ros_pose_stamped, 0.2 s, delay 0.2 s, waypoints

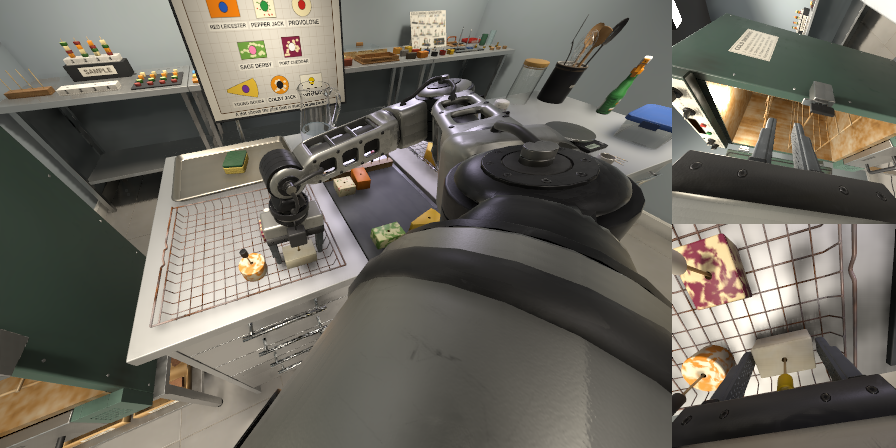R 328 -250 28, 0 0 -100, -55 -83 0, 82. L 398 215 140, 100 0 0, 0 0 -100, 22. Base. Head -54 48. Camera 87 -64 443, 40 -54 -74, -80 -59 0
right_pose: {position: {x: 0.3278, y: -0.2495, z: 0.0281}, orientation: {x: 0.958, y: -0.288, z: 0.002, w: 0.001}}
right_gripper: {position: 0.0823}
left_pose: {position: {x: 0.3982, y: 0.2151, z: 0.1400}, orientation: {x: -0.499, y: 0.500, z: -0.502, w: 0.498}}
left_gripper: {position: 0.0221}
base: {forward: 0.0000, left: 0.0000, turn_left: 0.000}
head: {pan: -0.934, tilt: 0.833}

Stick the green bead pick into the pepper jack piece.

right_pose: {position: {x: 0.3278, y: -0.2495, z: 0.0361}, orientation: {x: 0.958, y: -0.288, z: 0.000, w: 0.001}}
left_pose: {position: {x: 0.3979, y: 0.2150, z: 0.1402}, orientation: {x: -0.500, y: 0.500, z: -0.501, w: 0.499}}
base: {forward: 0.0000, left: 0.0000, turn_left: -0.001}
head: {pan: -0.929, tilt: 0.829}
